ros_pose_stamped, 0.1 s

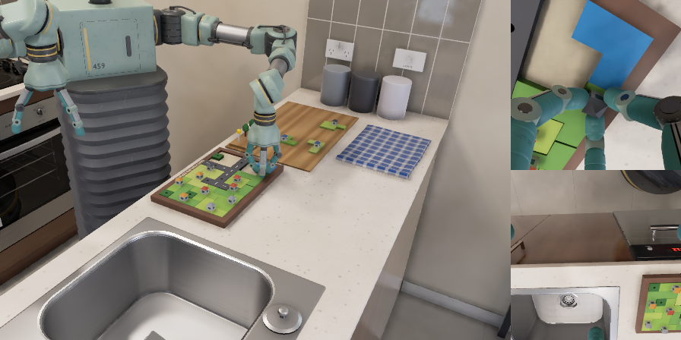R 424 -223 233, 0 0 -100, 0 100 0, 142, tips 0 -82 147, 71 41 147, -71 41 147. L 533 287 35, 3 0 -100, 1 100 0, 16, tips 0 17 146, 14 -8 146, -12 -8 146. Base. Camera 1512 -333 694, -74 45 -49, 50 87 5
right_pose: {position: {x: 0.4241, y: -0.2230, z: 0.2334}, orientation: {x: 0.000, y: -1.000, z: 0.000, w: 0.001}}
right_gripper: {position: 0.1421}
right_thumb: {thumb_x: 0.0000, thumb_y: -0.0818, thumb_z: 0.1467}
right_index: {index_x: 0.0707, index_y: 0.0408, index_z: 0.1467}
right_middle: {middle_x: -0.0707, middle_y: 0.0408, middle_z: 0.1467}
left_pose: {position: {x: 0.5329, y: 0.2875, z: 0.0352}, orientation: {x: 0.004, y: 1.000, z: 0.002, w: 0.013}}
left_gripper: {position: 0.0156}
left_thumb: {thumb_x: 0.0000, thumb_y: 0.0168, thumb_z: 0.1461}
left_index: {index_x: 0.0135, index_y: -0.0079, index_z: 0.1456}
left_middle: {middle_x: -0.0125, middle_y: -0.0083, middle_z: 0.1459}
base: {forward: 0.0000, left: 0.0000, turn_left: 0.000}

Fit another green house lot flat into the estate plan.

right_pose: {position: {x: 0.4240, y: -0.2233, z: 0.2334}, orientation: {x: 0.000, y: -1.000, z: 0.000, w: 0.001}}
left_pose: {position: {x: 0.5325, y: 0.2871, z: 0.0348}, orientation: {x: 0.004, y: 1.000, z: 0.002, w: 0.013}}
left_gripper: {position: 0.0010}
left_thumb: {thumb_x: 0.0000, thumb_y: 0.0138, thumb_z: 0.1452}
left_index: {index_x: 0.0119, index_y: -0.0065, index_z: 0.1450}
left_middle: {middle_x: -0.0079, middle_y: -0.0050, middle_z: 0.1434}
base: {forward: 0.0000, left: 0.0001, turn_left: 0.000}
